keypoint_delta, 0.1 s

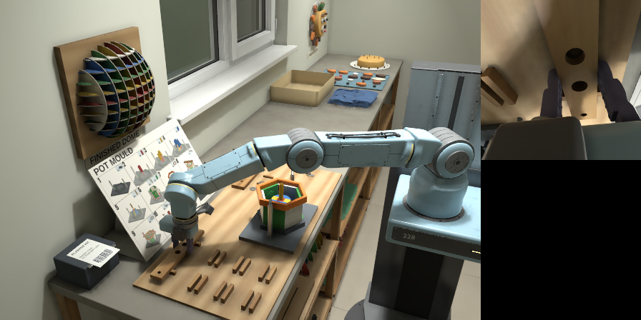R -163 756 937, 0 100 0, -90 0 43, 35. Base. Camera 784, -1 45 89, 100 2 0

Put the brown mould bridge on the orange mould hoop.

R506490503491500503508500495 B500500500
